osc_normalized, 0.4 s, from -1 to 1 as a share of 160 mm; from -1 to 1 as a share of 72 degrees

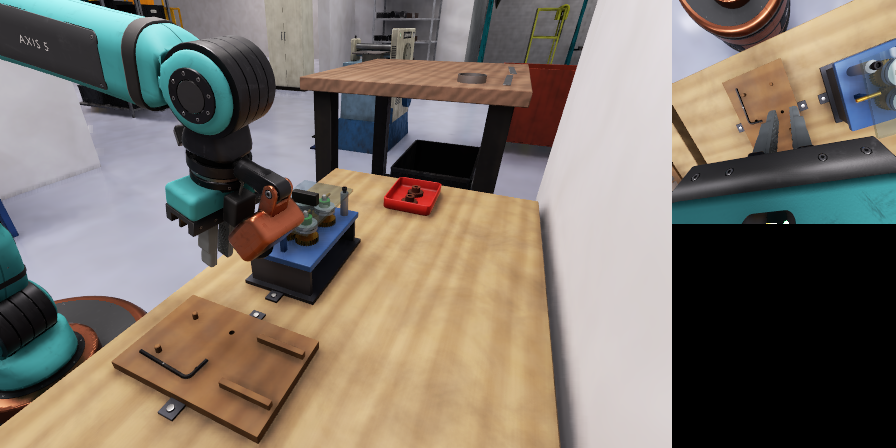R 669 13 143, -25 6 -97, 23 97 0, 17. Camera 952 -309 412, -29 82 -49, 94 33 0

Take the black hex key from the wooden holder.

[0.033, -0.438, -0.305, 0.027, 0.127, 0.006, 0.69]
